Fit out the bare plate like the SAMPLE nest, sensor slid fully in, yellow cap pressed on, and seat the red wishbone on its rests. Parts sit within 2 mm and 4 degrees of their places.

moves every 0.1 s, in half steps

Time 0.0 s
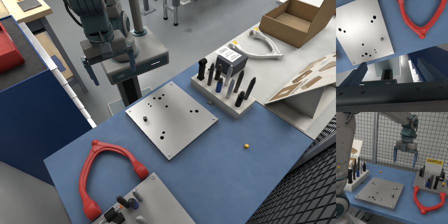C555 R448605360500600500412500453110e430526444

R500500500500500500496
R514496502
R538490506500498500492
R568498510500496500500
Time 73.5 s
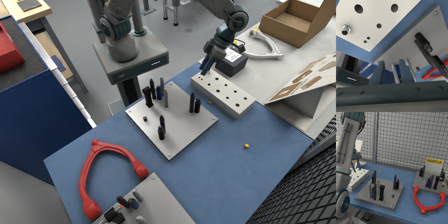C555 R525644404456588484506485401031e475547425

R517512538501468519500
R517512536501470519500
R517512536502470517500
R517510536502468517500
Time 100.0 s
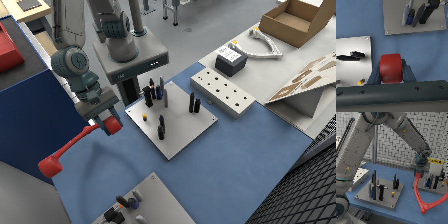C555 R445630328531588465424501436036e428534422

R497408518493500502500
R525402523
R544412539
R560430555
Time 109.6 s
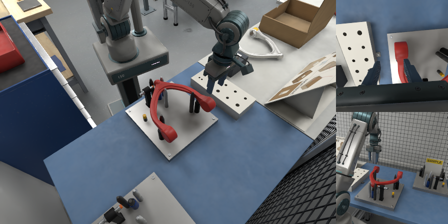C555 R532630369496600501424498435050e465546416

R523474521
hold
hold
hold
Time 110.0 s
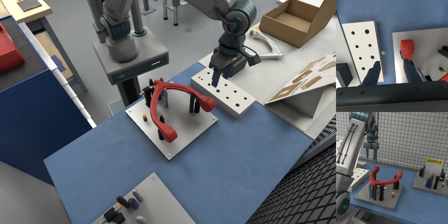C555 R535627372496600501424498435050e466546417

hold
R500500500
hold
R502500499
hold
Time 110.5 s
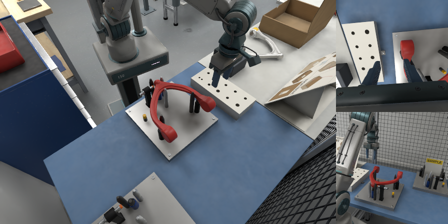C555 R536627372496600501424498435050e466546417

hold
hold
hold
hold
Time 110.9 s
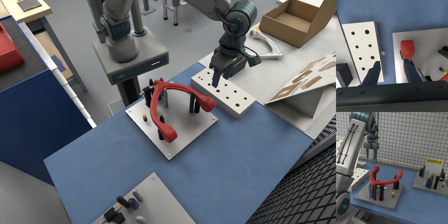C555 R536627372496600501424498435050e466546417

hold
hold
hold
hold
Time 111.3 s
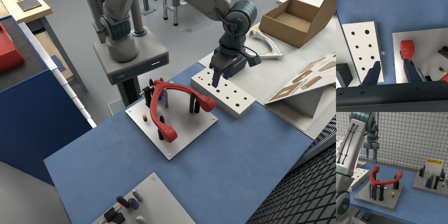C555 R536627372496600501424498435050e466546417

done
